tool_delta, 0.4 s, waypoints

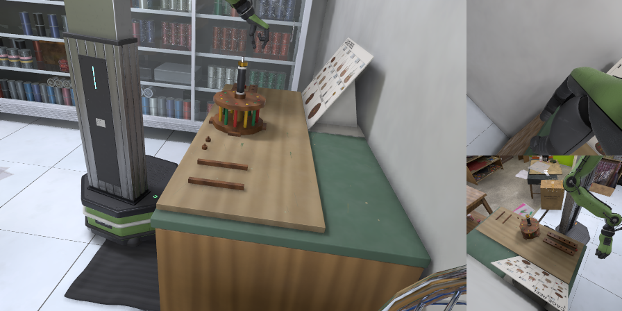R 136 243 1523, 6 100 0, 99 -6 13, 13, tips 15 27 124, 16 67 126, 6 44 75, -10 41 66. Base. Camera 1169, 3 48 88, 100 -7 0

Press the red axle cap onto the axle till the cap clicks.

R492497504502500511501t500500500i500500500m500500500r500500500 B500500500
